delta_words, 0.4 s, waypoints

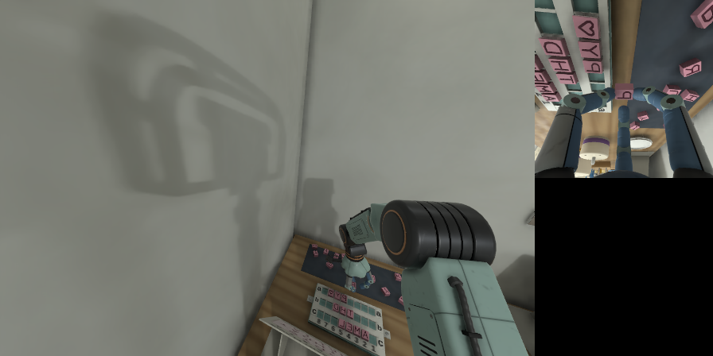R 346 677 443, 22 97 -7, 77 -13 62, 26, tips 0 -22 147, 19 12 147, -16 9 146. Base. Camera 742, 0 44 90, 100 0 0

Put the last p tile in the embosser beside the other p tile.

R left 20 down 11 near 43 cw 4 close 1t500501499i499498499m499501500 B499500500
